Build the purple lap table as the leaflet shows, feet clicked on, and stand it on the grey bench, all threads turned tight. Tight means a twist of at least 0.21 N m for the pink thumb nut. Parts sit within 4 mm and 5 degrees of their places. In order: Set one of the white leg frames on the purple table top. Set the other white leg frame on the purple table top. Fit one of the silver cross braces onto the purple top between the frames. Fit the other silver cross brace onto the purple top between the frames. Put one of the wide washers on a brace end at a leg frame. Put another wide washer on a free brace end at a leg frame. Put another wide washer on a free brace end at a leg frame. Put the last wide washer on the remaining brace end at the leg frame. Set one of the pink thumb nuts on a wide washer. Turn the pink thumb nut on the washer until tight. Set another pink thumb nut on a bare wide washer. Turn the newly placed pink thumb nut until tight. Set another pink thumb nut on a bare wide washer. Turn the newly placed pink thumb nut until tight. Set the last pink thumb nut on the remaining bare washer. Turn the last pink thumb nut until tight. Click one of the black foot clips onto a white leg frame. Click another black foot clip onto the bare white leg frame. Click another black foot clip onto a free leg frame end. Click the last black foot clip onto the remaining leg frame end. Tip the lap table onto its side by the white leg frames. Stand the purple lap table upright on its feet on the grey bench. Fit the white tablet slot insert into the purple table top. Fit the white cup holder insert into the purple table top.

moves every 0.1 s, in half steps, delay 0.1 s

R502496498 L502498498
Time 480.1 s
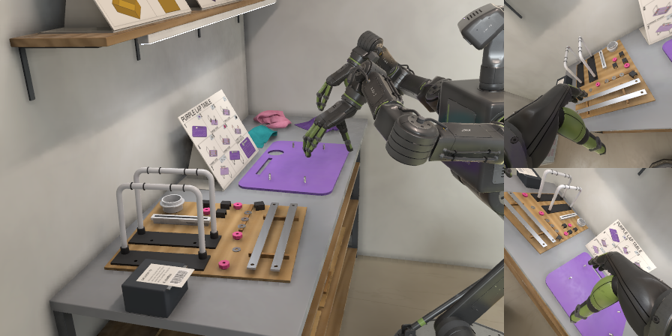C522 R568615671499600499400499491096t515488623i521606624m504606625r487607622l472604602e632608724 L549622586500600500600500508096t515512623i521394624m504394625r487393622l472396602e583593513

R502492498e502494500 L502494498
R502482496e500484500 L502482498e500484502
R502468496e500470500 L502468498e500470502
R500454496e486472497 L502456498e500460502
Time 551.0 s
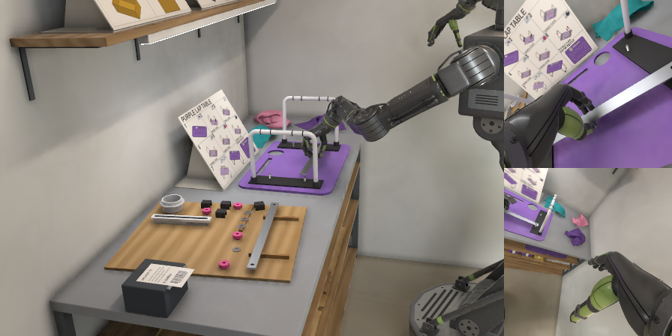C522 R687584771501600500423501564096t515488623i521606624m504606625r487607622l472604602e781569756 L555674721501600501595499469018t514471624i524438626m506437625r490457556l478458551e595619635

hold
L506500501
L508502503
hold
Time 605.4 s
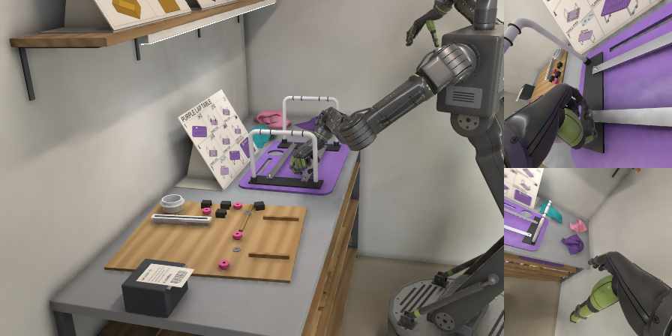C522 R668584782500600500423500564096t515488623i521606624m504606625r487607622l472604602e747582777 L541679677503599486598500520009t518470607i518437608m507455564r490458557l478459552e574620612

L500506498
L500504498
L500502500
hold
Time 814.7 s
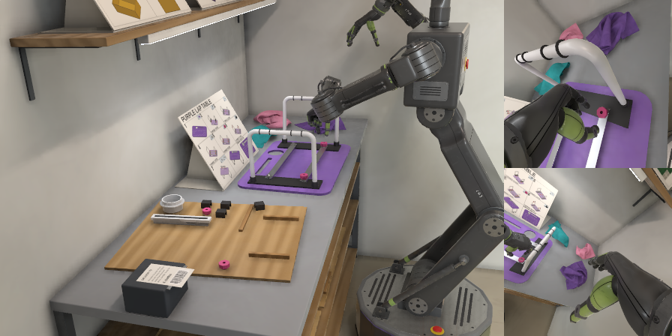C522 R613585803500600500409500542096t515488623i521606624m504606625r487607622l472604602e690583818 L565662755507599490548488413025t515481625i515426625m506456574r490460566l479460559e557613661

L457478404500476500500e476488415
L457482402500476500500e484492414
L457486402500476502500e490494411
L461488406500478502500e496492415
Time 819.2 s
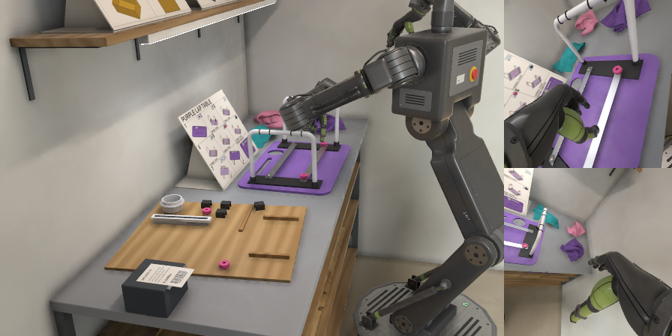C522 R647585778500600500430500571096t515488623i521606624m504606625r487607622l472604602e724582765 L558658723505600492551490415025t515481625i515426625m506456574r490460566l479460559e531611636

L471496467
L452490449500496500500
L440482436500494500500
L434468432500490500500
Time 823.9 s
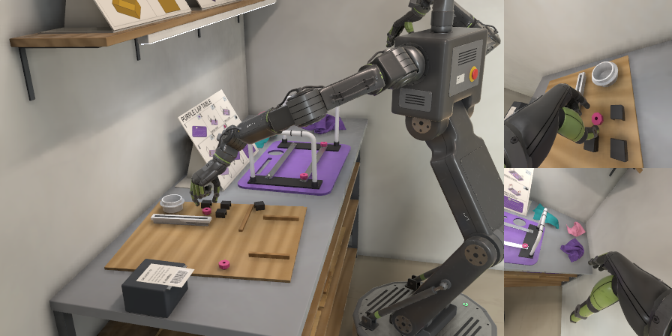C522 R647584778500600500430500571096t515488623i521606624m504606625r487607622l472604602e724582765 L458676623501600501595499532025t515481625i515426625m506456574r490460566l479460559e534593585

L500522500
L502514500
L502508498
hold
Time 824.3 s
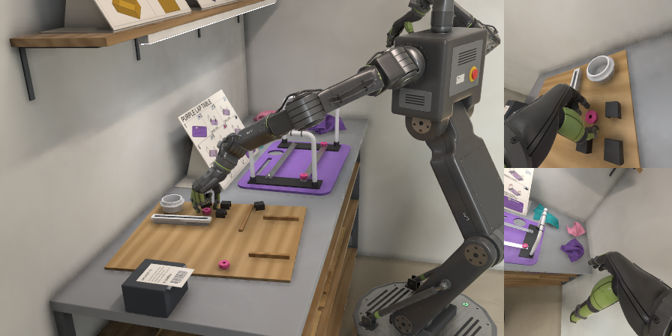C522 R646584778500600500430500571096t515488623i521606624m504606625r487607622l472604602e724582765 L458681623501600501595499532025t515481625i515426625m506456574r490460566l479460559e534595587

hold
L502498500
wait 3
Lt500487500i500512500
hold
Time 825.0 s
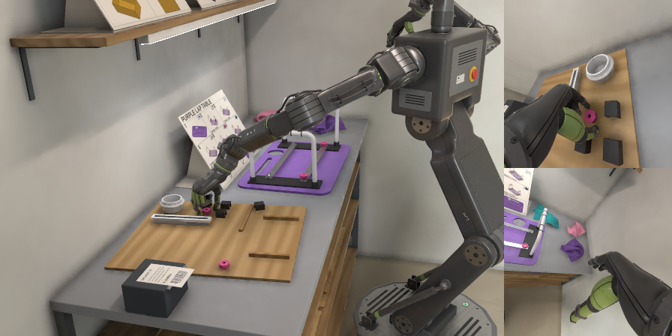C522 R647584778500600500430500571096t515488623i521606624m504606625r487607622l472604602e724582765 L458681623501600501595499532022t515478625i515428626m506456574r490460566l479460559e534595587

Lt500487500i501513500
Lt500497499i501504499
Lt501494497i502508497m500500498r500500498l500500498
Lt501489496i502512496m500500497r500500497
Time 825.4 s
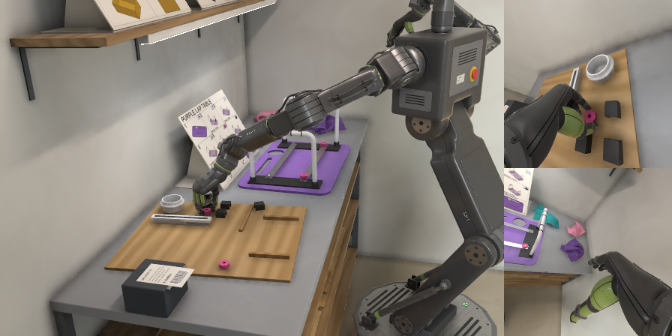C522 R647584778500600500430500571096t515488623i521606624m504606625r487607622l472604602e724582765 L458681623501600501595499532014t515474625i515433626m506456574r490460566l479460559e534595587

Li501511497l501500497
Lt501487497i501512497m500500497r500500497
Lm500500497r500500497l501500498
Lm500500497r500500497l500500498
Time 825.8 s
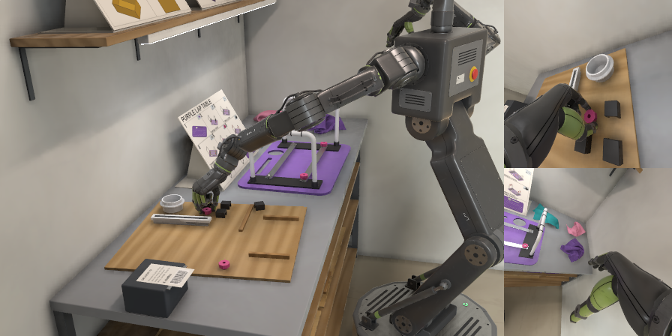C522 R647584778500600500430500571096t515488623i521606624m504606625r487607622l472604602e724582765 L458681623501600501595499532013t515473624i515434625m506456570r490460562l479460556e534595587

hold
L502488498m500500497r500500497l500500498
L502474498
L503458508500502500500m500500497r500499497l500499498
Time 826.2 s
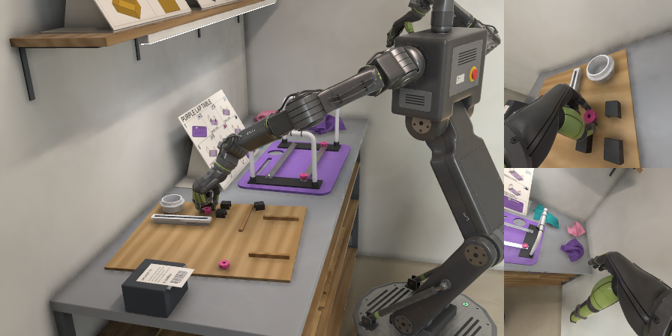C522 R646584778500600500430500571096t515488623i521606624m504606625r487607622l472604602e724582765 L458679623501600501595499532013t515473624i515434625m506456566r491460559l479460553e534594586

L506448521500506500500
L510446545500514500500m500500497l500499498
L515450572500522500500m500499498r499499499
L520456592500528500500
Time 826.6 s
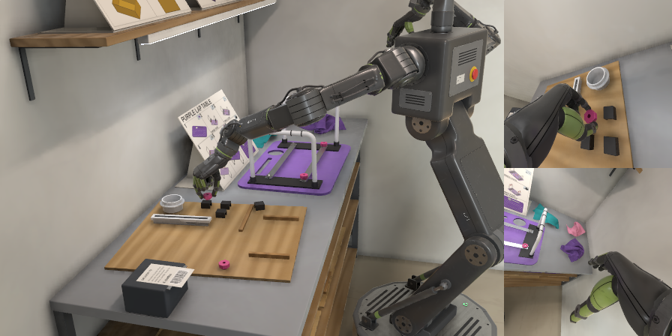C522 R647584778500600500430500571096t515488623i521606624m504606625r487607622l472604602e724582765 L460668633501600501597499522013t515473624i515434625m506456563r490459557l479459551e533591585

L523462601500530500500
L523466603502530500500r500498499l500499500e485502531
L525470603500532500500e482502539
L527474603500534500500
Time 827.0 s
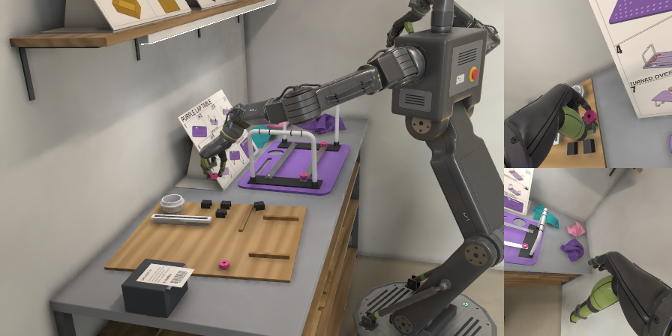C522 R647584778500600500430500571096t515488623i521606624m504606625r487607622l472604602e724583766 L465660656501600501600499499014t515473624i515434625m506455563r490457556l478458551e530592592

L529478603500532500500
L531480603502532500500
L533482601502534500500
L537486600500534500500
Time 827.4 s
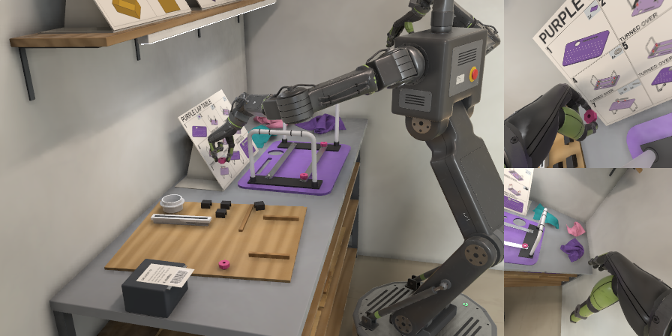C522 R647584778500600500430500571096t515488623i521606624m504606625r487607622l472604602e724582765 L471656679501600501596499473014t515473624i515434625m506455563r490457556l478458551e527595602

L545492599500532500500e489506557
L549494597502532500500
L554498593502534500500
L560502590500532500500
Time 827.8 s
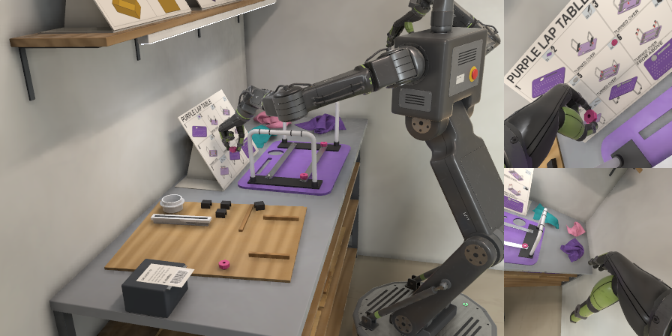C522 R647584778500600500430500571096t515488623i521606624m504606625r487607622l472604602e725582765 L481655701501600501586499449014t515473624i515434625m506455563r490457556l478458551e525597614

L564504588500532500500
L566506585500532500500
L569508583500532500500e503506558
L571508581502532500500
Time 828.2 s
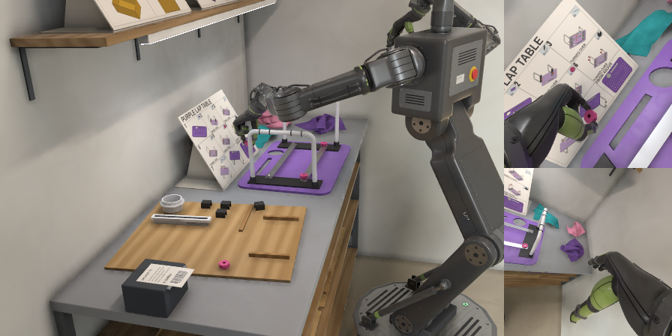C522 R647584778500600500430500571096t515488623i521606624m504606625r487607622l472604602e724582765 L496657721501600500571499430014t515473624i515434625m506455563r490457556l478458551e526599627

L571508579502532500500
L573510579500530498500
L573512579500530500500
L573512577502530500500
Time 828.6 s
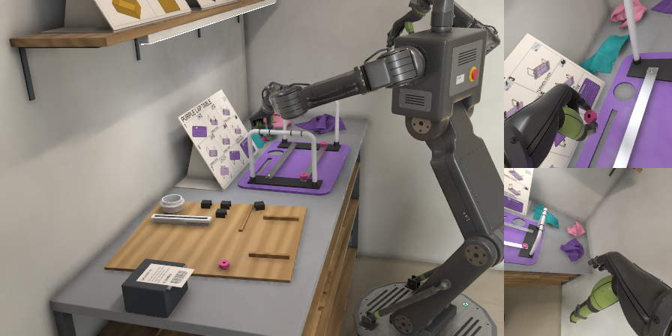C522 R647584778500600500430500571096t515488623i521606624m504606625r487607622l472604602e724583765 L512660739502600500552499415014t515473624i515434625m506455563r490457556l478458551e529602641

L573514577502530500500e526506571
L573514577500530500500
L571514577500530500500
L565520576502526500500
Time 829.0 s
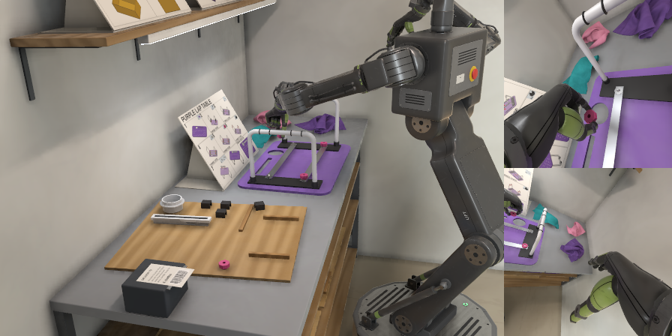C522 R647584778500600500430500571096t515488623i521606624m504606625r487607622l472604602e725582765 L528663757502600499531499405014t515473624i515434625m506455563r490457556l478458551e536604657

L558524572502520500500
L543524558502514500500
L527520539502508500500
L514514521502504500500
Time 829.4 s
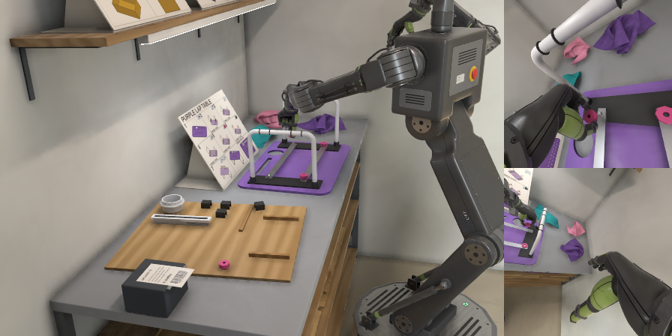C522 R647585778500600500430500571096t515488623i521606624m504606625r487607622l472604602e725582765 L538669771502600500520499402014t515473624i515434625m506455563r490457556l478458551e546606671

L505510511
L502504502
hold
L502498498
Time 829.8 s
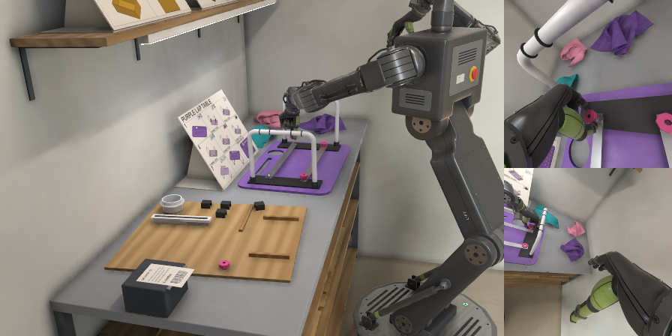C522 R647584778500600500430500571096t515488623i521606624m504606625r487607622l472604602e724582765 L539671772502600500519500402014t515473624i515434625m506455563r490457556l478458551e548607673

L500498498
hold
L500498496
L500502496
L500506496
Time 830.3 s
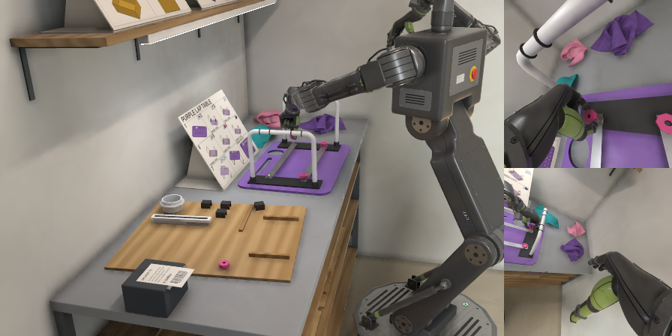C522 R647584778500600500430500571096t515488623i521606624m504606625r487607622l472604602e725582765 L539671772502600500519500402014t515473624i515434625m506455563r490457556l478458551e549607673

L500506498
L500504498
L500504496
L500506496
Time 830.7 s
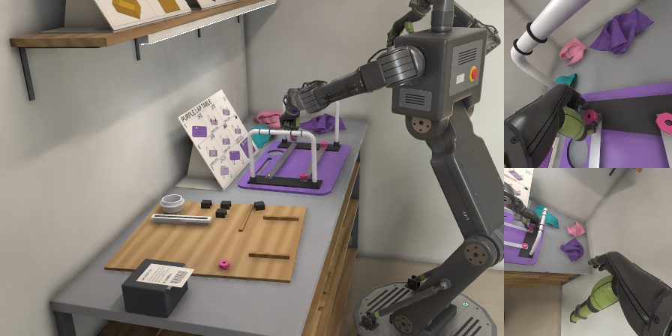C522 R647584778500600500430500571096t515488623i521606624m504606625r487607622l472604602e725582765 L539673773502600500519500402014t515473624i515434625m506455563r490457556l478458551e549608674

L500506496
L500504496
L500502498
L500500498
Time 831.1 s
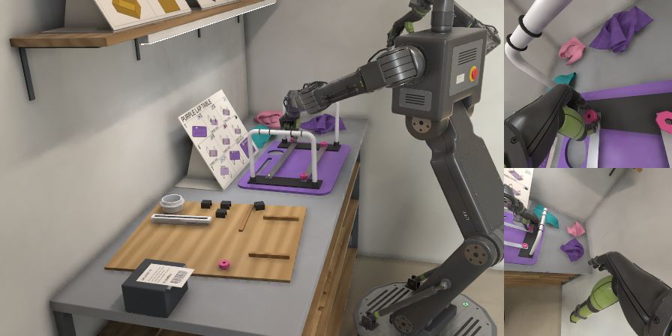C522 R647584778500600500430500571096t515488623i521606624m504606625r487607622l472604602e725582765 L539675772502600500519500402014t515473624i515434625m506455563r490457556l478458551e550609674

L502500496
hold
L501500494
L499500494
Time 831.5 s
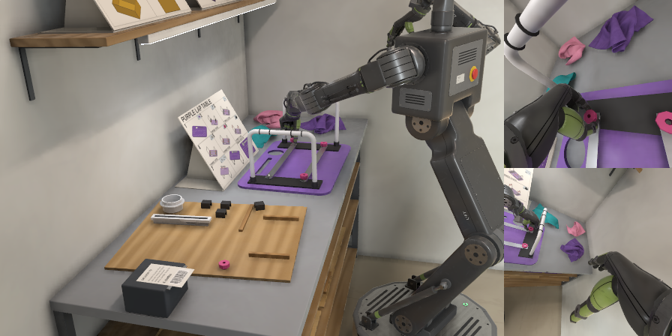C522 R647584778500600500430500571096t515488623i521606624m504606625r487607622l472604602e724582765 L539675773502600500519500402014t515473624i515434625m506455563r490457556l478458551e550609674

L496500496
L498500498
L502498500
L502498500
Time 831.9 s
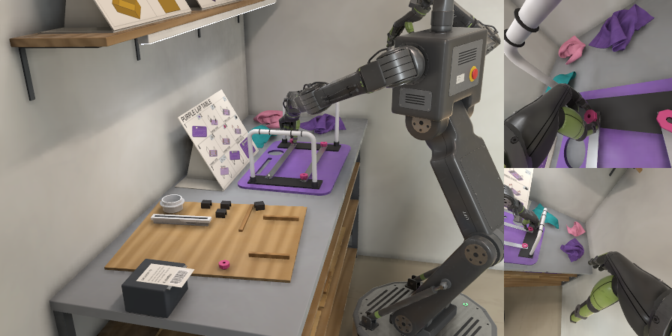C522 R647584778500600500430500571096t515488623i521606624m504606625r487607622l472604602e724582765 L539676772502600500519500402014t515473624i515434625m506455563r490457556l478458551e551609674

L502498498
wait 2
Lt501494499i501506499m500500501r500500501l500500501
Lt500504500i500496500m500500502r500501502
Lt500505500i500495500m500500503l500501502
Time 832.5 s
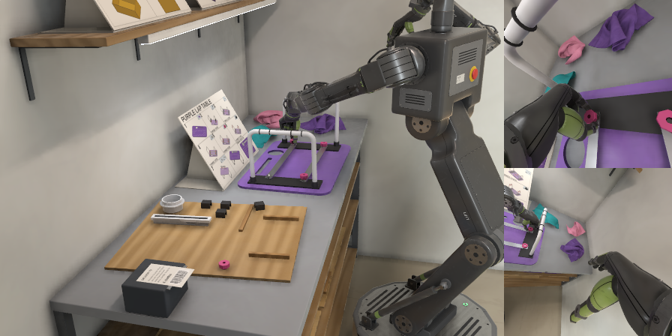C522 R647584778500600500430500571096t515488623i521606624m504606625r487607622l472604602e724582765 L539676772502600500519500402015t515474625i515434626m506455563r490457557l478458551e551609675

Lm500500503r500501502l501501502
Lr500500502l501501502
Lm500500502r500500502
Lt500499500i500502500l500500501
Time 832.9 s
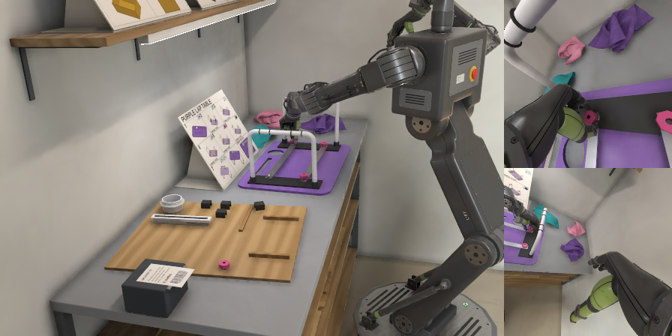C522 R647584778500600500430500571096t515488623i521606624m504606625r487607622l472604602e725582765 L539676773502600500519500402021t515478624i515429625m506455567r490458560l479459554e551609675

Lt500494499i500506499m500500502r500500501l500500501
L500498496t501487498i501513498r500500501l500500501
Lt501484497i502516497r500500501
Lt498486497
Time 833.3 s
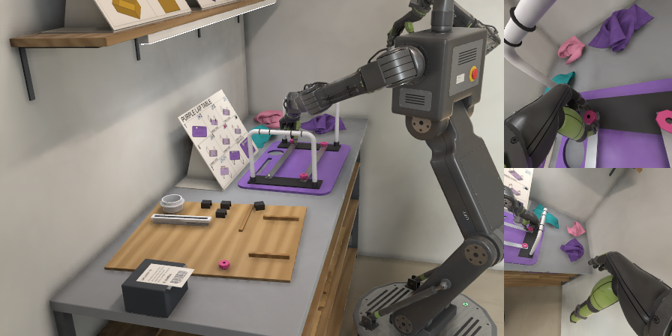C522 R647584778500600500430500571096t515488623i521606624m504606625r487607622l472604602e725582765 L539676772502600500519500402014t516474624i515435625m507455568r490458561l478459555e551609674

Lt497486497i503513496m500500501r500500501
Lt496486497i504513496l501500501
Lt496485497i505513496
Lt496484497i504514496
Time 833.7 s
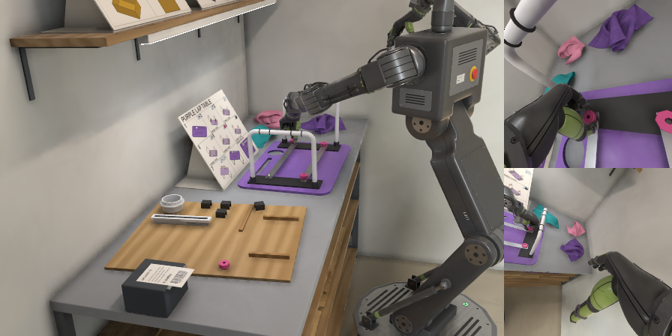C522 R647584778500600500430500571096t515488623i521606624m504606625r487607622l472604602e724582765 L539676772502600500519500402012t511473624i519436625m506455569r490458562l479459556e551609674

Lt497483497i503514496
Lt498482497i502514496
Lt500482498i501514497
Li500514497
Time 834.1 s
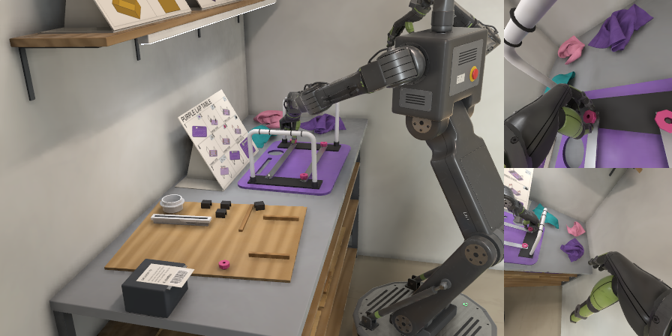C522 R647584778500600500430500571096t515488623i521606624m504606625r487607622l472604602e724582765 L539676772502600500519500402007t503470625i526440625m506455569r490458562l479459556e551609674

Lt496497500i504500501
Lt495500499i505497500
Lt495501500i504495500
Lt500504500i500493500
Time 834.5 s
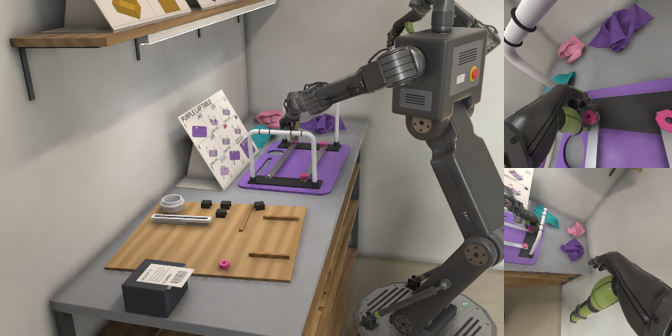C522 R647585778500600500430500571096t515488623i521606624m504606625r487607622l472604602e724582765 L539676772502600500519500402007t498469625i532439625m506455569r490458562l479459556e551609675

Lt508507500i492492500
Lt515508500i486492500
Lt515506500i485495500
Lt510500499i491501499
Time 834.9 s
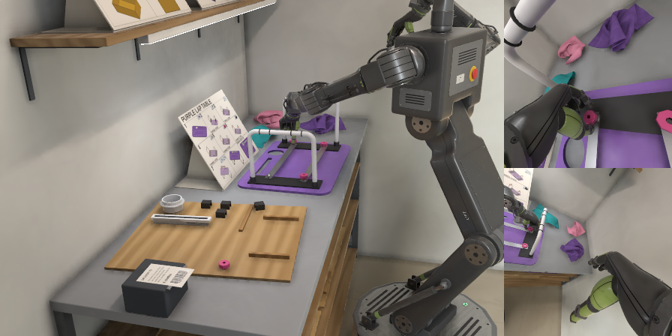C522 R647584778500600500430500571096t515488623i521606624m504606625r487607622l472604602e724582765 L539676772502600500519500402019t511477625i519430626m506455569r490458562l479459556e551609674

Lt505491498i497509498
Lt502485497i500515497
Lt498486497i501515497m500500501
Li502514497
Lt498486497i504514497
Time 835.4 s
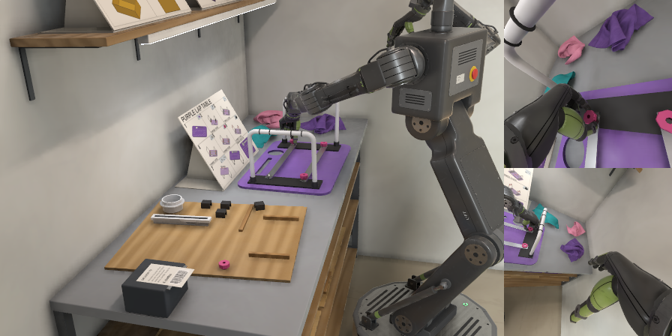C522 R647584778500600500430500571096t515488623i521606624m504606625r487607622l472604602e725582765 L539676773502600500519500402013t514473624i515434625m507456570r490458562l479459556e551609674

Lt497486497
Lt497485497i505514496
Lt496483497i504514496
Lt497482497i503515495
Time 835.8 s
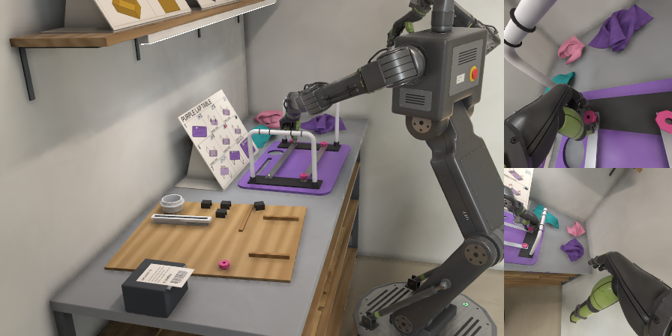C522 R647584778500600500430500571096t515488623i521606624m504606625r487607622l472604602e724582765 L539676772502600500519500402012t510473625i521436626m507455570r490458562l479459556e551609674

Li502515496
Lt501482498i500515496
Lt496496500i504502500
Lt496499500i504498500
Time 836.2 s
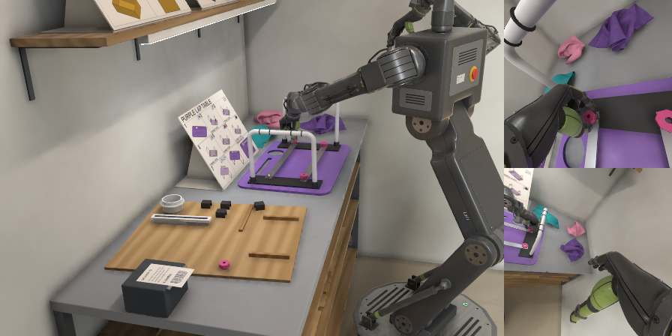C522 R647584778500600500430500571096t515488623i521606624m504606625r487607622l472604602e724582765 L539676772502600500519500402005t501468625i528441625m507455570r490458562l479459556e551609674

Lt496501500i505496500
Lt499503500i502495500
Lt505507500i495493500
Lt513508500i488492500
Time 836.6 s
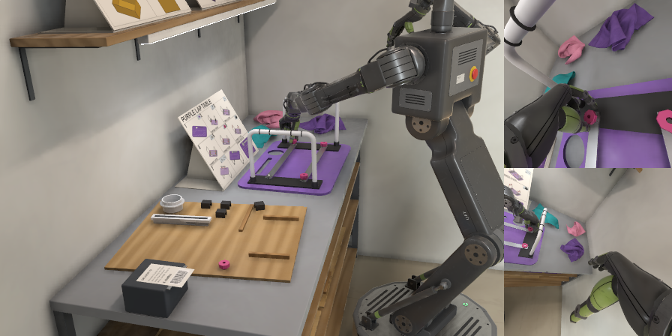C522 R647585778500600500430500571096t515488623i521606624m504606625r487607622l472604602e724582765 L539676772502600500519500402009t498470625i532437625m507455570r490458562l479459556e551609675

Lt516508499i485494500
Lt512503499i488498500
Lt507495499i494506499
Lt503487498i499513498
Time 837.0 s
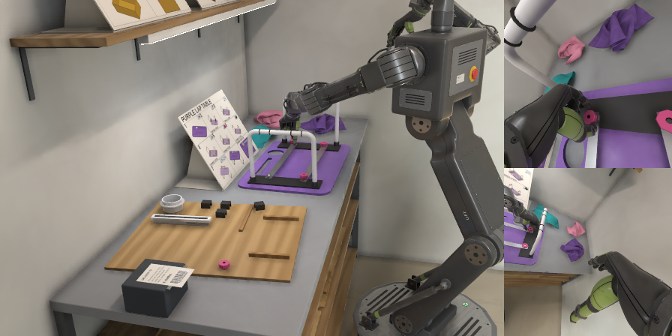C522 R647584778500600500430500571096t515488623i521606624m504606625r487607622l472604602e724582765 L539676772502600500519500402019t514477624i516430625m507455570r490458562l479459556e551609674

Lt501484497i501516497
Lt498487497i502514497
Lt497487497i503513496
Li504513496
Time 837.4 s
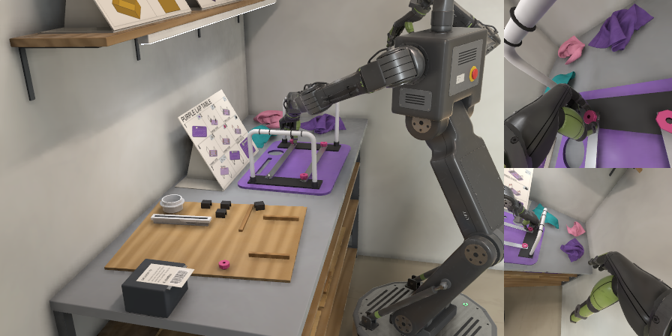C522 R647584778500600500430500571096t515488623i521606624m504606625r487607622l472604602e724582765 L539676772502600500519500402013t514473624i515435625m507455570r490458562l479459556e551609674

Lt497485497i505514496
Lt497484497i505514496
Lt497483497i504514496
Lt499483498i502515496
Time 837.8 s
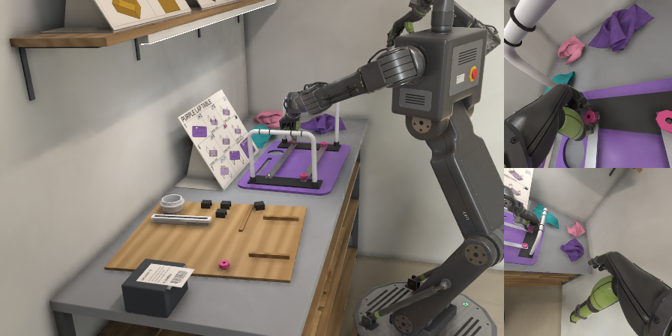C522 R647584778500600500430500571096t515488623i521606624m504606625r487607622l472604602e724582765 L539676772502600500519500402010t507472624i523437625m507455570r490458562l479459556e551609674

Lt500483498i500514496
Lt503483498i499514496
Lt496498500i504499500
Lt495501500i505496501
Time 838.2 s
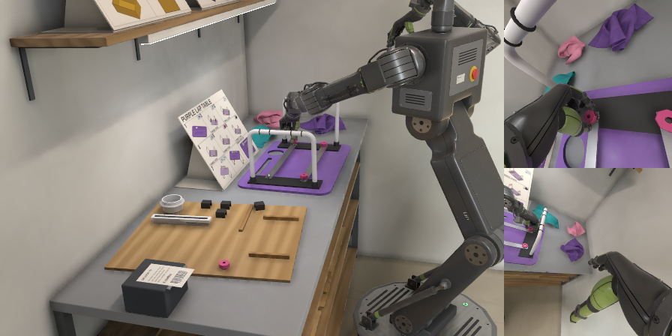C522 R647584778500600500430500571096t515488623i521606624m504606625r487607622l472604602e724582765 L539676772502600500519500402004t501468625i528442625m507455570r490458562l479459556e551609674

Lt497502500
Lt503505500i499493500
Lt510508500i491492500
Lt515508500i485492500
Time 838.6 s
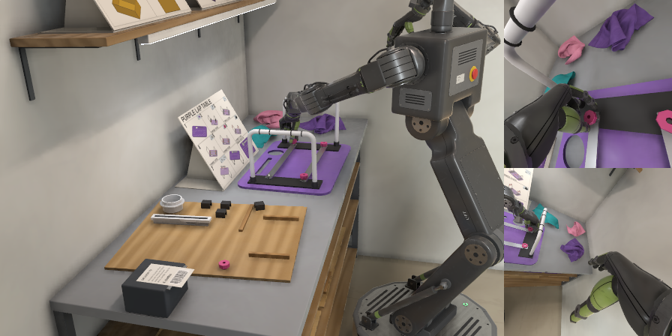C522 R647585778500600500430500571096t515488623i521606624m504606625r487607622l472604602e724582765 L539676773502600500519500402010t499471625i531436626m507455570r490458562l479459556e551609675

Lt515505500i486496500
L500498496t510498499i492503499
Lt505490498i498511498
Lt502485497i501515497
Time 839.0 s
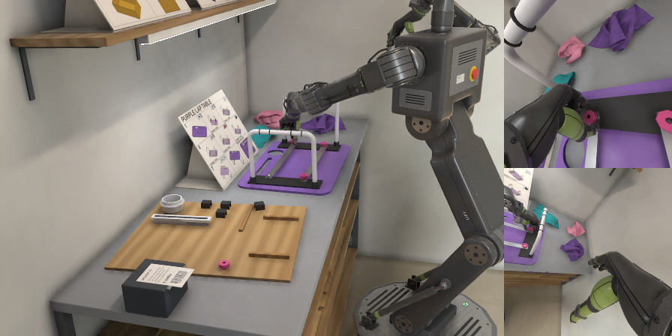C522 R647584778500600500430500571096t515488623i521606624m504606625r487607622l472604602e725582765 L539676772502600500519500402017t515475624i516432625m507455570r490458562l479459556e551609674

Lt498486497i502514497
Lt497487497
Lt497486497i503513496
Lt497486497i504513496
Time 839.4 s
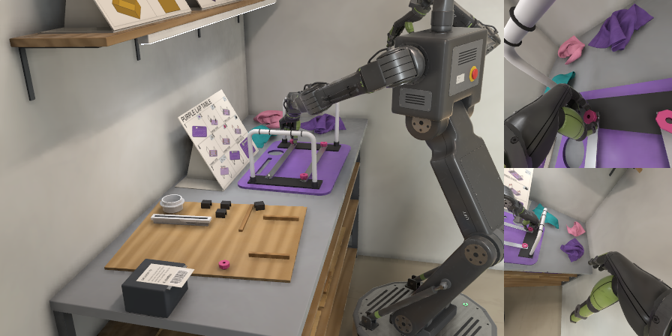C522 R647584778500600500430500571096t515488623i521606624m504606625r487607622l472604602e725582765 L539676772502600500519500402013t514473624i516435625m507455570r490458562l479459556e551609674

Lt496484497i504514496
Lt497483497i504514496
Lt498482497i503514496
Lt500482497i502515496
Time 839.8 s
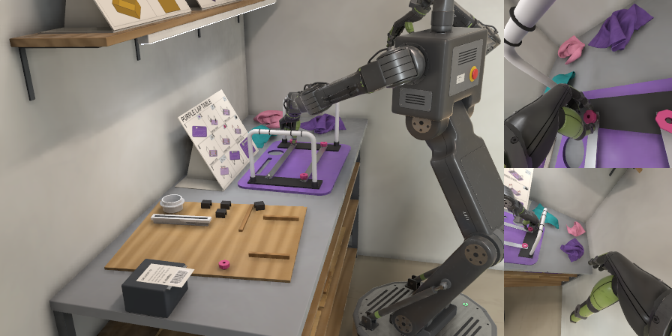C522 R647584778500600500430500571096t515488623i521606624m504606625r487607622l472604602e724582765 L539676772502600500519500402010t507472625i523438625m507455570r490458562l479459556e551609674

Lt501482497
Lt496496500i504501500
Lt495499500i504497500
Lt496501500i505496501
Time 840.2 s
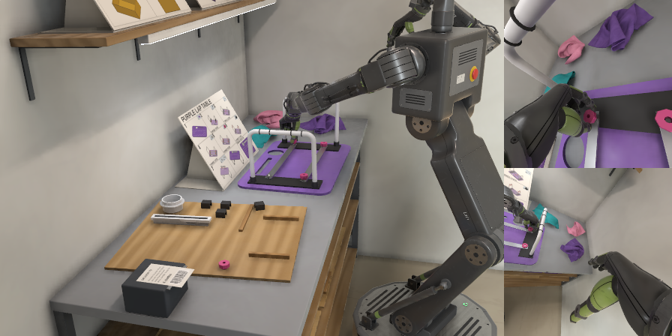C522 R647584778500600500430500571096t515488623i521606624m504606625r487607622l472604602e724582765 L539676772502600500519500402005t500469625i529442625m507455570r490458562l479459556e551609674

Lt500503500i501494501
Lt507507500i494492500
Lt514508500i487492500
Lt516506500i485494500
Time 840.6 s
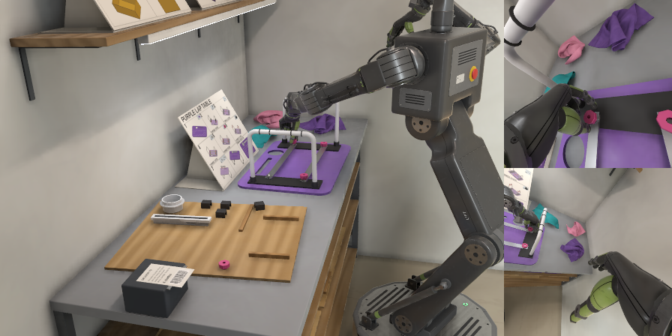C522 R647585778500600500430500571096t515488623i521606624m504606625r487607622l472604602e724582765 L539676773502600500519500402014t502473625i528434626m507455570r490458562l479459556e551609674

Lt511501499i489500499
Lt505493498i495508498
Lt502486497i500514497
Lt501485497i501514497
